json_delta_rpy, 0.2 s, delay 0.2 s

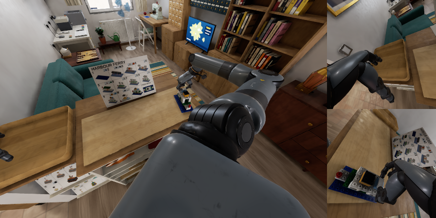R 295 -669 128, -6 -14 -99, 81 58 -13, 14, tips 17 24 108, 26 65 109, 6 44 70, -13 40 62. L 596 108 312, 0 0 -100, -100 0 0, 96, tips 17 13 122, 29 -106 123, 6 -107 125, -18 -107 121. Base. Head -58 51. Camera 90 -64 658, 34 -53 -78, -85 -53 0

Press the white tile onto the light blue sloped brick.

{"right": {"position": {"x": -0.5, "y": 0.3, "z": 0.8}, "grip": 0.12}}
